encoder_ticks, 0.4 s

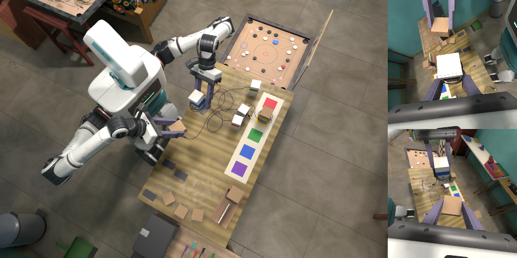R joints 144 46 -95 109 -51 65 -7, 396 -40 429, 38 60 -71, 92 -30 23, 56. L joints 114 50 -62 106 -61 93 -24, 395 122 389, 26 -50 -83, -96 0 -30, 51. Torso joints 333. Base. Camera 719 -214 1416, -26 20 -95, 77 64 -7
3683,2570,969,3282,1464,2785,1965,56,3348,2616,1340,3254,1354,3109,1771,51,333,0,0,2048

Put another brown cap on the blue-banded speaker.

3673,2423,1056,3113,1549,2850,1839,54,3348,2617,1341,3254,1355,3108,1770,41,334,0,0,2048
